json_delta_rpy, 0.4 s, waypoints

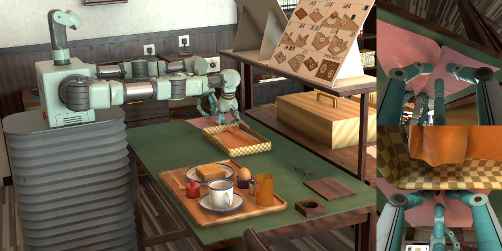R 685 -25 19, 3 34 -94, -84 52 16, 24, tips 0 -20 147, 18 10 146, -17 10 147. L 695 147 26, 8 -38 -92, 63 74 -24, 25, tips 0 21 145, 18 -10 145, -17 -10 144. Base. Camera -201 -2000 702, 32 90 -30, 93 -36 -6

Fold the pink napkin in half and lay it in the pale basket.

{"right": {"position": {"x": 0.3, "y": 0.4, "z": -1.2}, "rotation": {"roll": 0.1, "pitch": -0.1, "yaw": 0.0}, "grip": 0.18, "thumb": {"thumb_x": 0.0, "thumb_y": -0.4, "thumb_z": 0.1}, "index": {"index_x": 1.0, "index_y": -0.7, "index_z": 0.4}, "middle": {"middle_x": -0.2, "middle_y": 0.3, "middle_z": 0.1}}, "left": {"position": {"x": -8.3, "y": 11.1, "z": -2.7}, "rotation": {"roll": 0.9, "pitch": -2.2, "yaw": -7.9}, "grip": 0.21, "thumb": {"thumb_x": 0.0, "thumb_y": 2.6, "thumb_z": 2.4}, "index": {"index_x": 2.3, "index_y": -2.2, "index_z": 2.1}, "middle": {"middle_x": -3.2, "middle_y": -2.3, "middle_z": 2.4}}, "base": {"forward": -0.1, "left": 0.0, "turn_left": 0.0}}
